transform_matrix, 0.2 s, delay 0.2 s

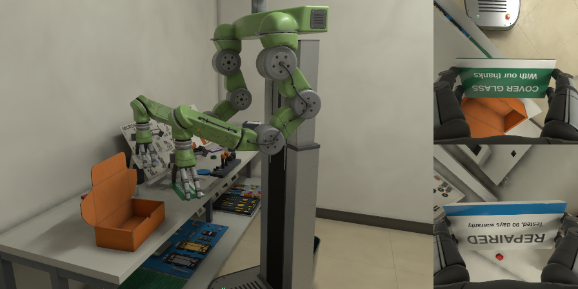R 448 -281 142, 0 0 -100, 0 100 0, 126, tips 18 -91 135, 18 91 135, -18 91 135, -18 -92 135. L 389 115 145, 0 0 -100, 0 100 0, 126, tips 19 83 141, 18 -85 140, -18 -84 140, -18 84 141. Base. Camera 722 1190 596, -38 -89 -25, -92 39 -2
right matrix: -1.000 0.000 0.000 0.448 0.000 1.000 -0.004 -0.281 0.000 -0.004 -1.000 0.142; gripper: 0.126; thumb: 0.018 -0.091 0.135; index: 0.018 0.091 0.135; middle: -0.018 0.091 0.135; ring: -0.018 -0.092 0.135
left matrix: -1.000 0.000 -0.005 0.389 0.000 1.000 0.003 0.115 0.005 0.003 -1.000 0.145; gripper: 0.126; thumb: 0.019 0.083 0.141; index: 0.018 -0.085 0.140; middle: -0.018 -0.084 0.140; ring: -0.018 0.084 0.141
base: 0.000 0.000 0.000

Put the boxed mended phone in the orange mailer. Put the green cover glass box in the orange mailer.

right matrix: -1.000 0.000 0.002 0.447 0.000 1.000 -0.004 -0.281 -0.002 -0.004 -1.000 0.143; thumb: 0.018 -0.082 0.140; index: 0.018 0.072 0.144; middle: -0.018 0.074 0.144; ring: -0.018 -0.072 0.145
left matrix: -0.997 0.078 -0.005 0.409 0.078 0.997 0.003 0.110 0.005 0.003 -1.000 0.142; thumb: 0.019 0.071 0.146; index: 0.018 -0.067 0.147; middle: -0.018 -0.066 0.148; ring: -0.018 0.064 0.148
